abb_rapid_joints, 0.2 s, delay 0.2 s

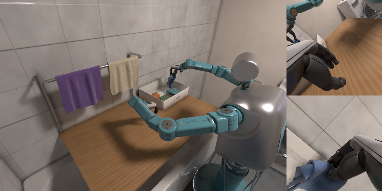R joints 107 28 -80 74 45 -62 53, 764 -167 211, 36 -1 -93, 93 -1 36, 6, tips 10 31 126, 22 51 126, 4 54 128. L joints 88 56 -65 68 127 -90 -81, 545 315 103, -2 -23 -97, 6 97 -23, 36, tips 15 -21 124, 21 -72 125, 4 -72 125. Torso joints 186. Base. Camera -23 921 762, 64 -57 -51, -67 -74 -1
T_ROB_R: MoveAbsJ [106.7,27.7,-80.0,73.7,44.8,-62.5,53.4], vmax, fine, tool0;
T_ROB_R: g_MoveTo 6.1;
T_ROB_R: Set_thumb [9.7,31.3,125.5];
T_ROB_R: Set_index [22.2,50.8,125.8];
T_ROB_R: Set_middle [4.0,53.9,127.6];
T_ROB_L: MoveAbsJ [87.6,56.2,-64.9,68.4,127.1,-90.2,-80.7], vmax, fine, tool0;
T_ROB_L: g_MoveTo 36.3;
T_ROB_L: Set_thumb [15.1,-21.0,124.3];
T_ROB_L: Set_index [21.1,-72.2,125.3];
T_ROB_L: Set_middle [4.0,-72.3,125.3];
Set_torso [186.0];
Set_base [0.0,0.0,0.0];

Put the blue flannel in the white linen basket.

T_ROB_R: MoveAbsJ [102.0,27.5,-82.8,72.4,38.1,-55.9,58.9], vmax, fine, tool0;
T_ROB_R: g_MoveTo 0.0;
T_ROB_R: Set_thumb [15.7,48.3,121.7];
T_ROB_R: Set_index [20.0,43.0,123.1];
T_ROB_R: Set_middle [4.5,46.3,123.5];
T_ROB_L: MoveAbsJ [87.6,56.2,-64.9,68.3,127.1,-90.2,-80.7], vmax, fine, tool0;
T_ROB_L: g_MoveTo 36.1;
T_ROB_L: Set_thumb [15.2,-20.7,123.8];
T_ROB_L: Set_middle [4.0,-72.4,124.6];
Set_base [0.0,0.3,0.0];
